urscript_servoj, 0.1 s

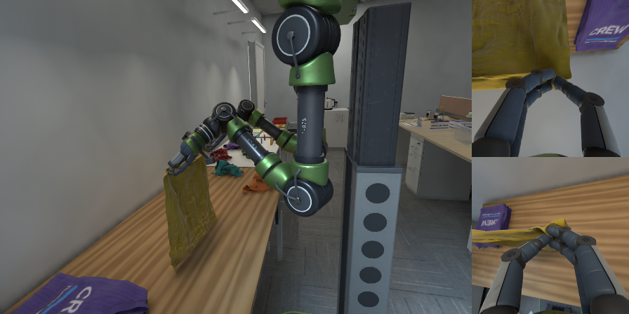R joints 10 -12 137 60 -88 81, 485 -150 1154, 69 22 -69, 9 -97 -22, 0, tips 0 -6 144, 12 3 146, -12 3 146. L joints -28 -7 136 -58 -97 -81, 491 155 1156, 68 -1 -73, 14 98 12, 0, tips 0 12 144, 12 -2 146, -12 -2 146. Torso joints 759. Base. Camera 86 885 1411, 25 -93 -27, -97 -24 -6
servoj([0.1808, -0.2084, 2.3962, 1.0457, -1.5343, 1.4189]) # right
rq_move(255) # right
set_thumb([0.000, -0.006, 0.144]) # right
set_index([0.012, 0.003, 0.146]) # right
set_middle([-0.012, 0.003, 0.146]) # right
servoj([-0.4968, -0.1251, 2.3774, -1.0144, -1.6871, -1.4118]) # left
rq_move(255) # left
set_thumb([0.000, 0.012, 0.144]) # left
set_index([0.012, -0.002, 0.146]) # left
set_middle([-0.012, -0.002, 0.146]) # left
set_torso([0.759])
set_base([0.000, 0.000, 0.0000])

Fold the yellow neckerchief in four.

servoj([0.2122, -0.2109, 2.4773, 1.1036, -1.5277, 1.4172]) # right
set_thumb([0.000, 0.016, 0.132]) # right
set_index([0.012, -0.013, 0.137]) # right
set_middle([-0.012, -0.013, 0.137]) # right
servoj([-0.5351, -0.1177, 2.4649, -1.0794, -1.7033, -1.4269]) # left
set_thumb([0.000, -0.009, 0.134]) # left
set_index([0.012, 0.013, 0.137]) # left
set_middle([-0.012, 0.014, 0.138]) # left
set_base([0.000, 0.000, 0.0003])
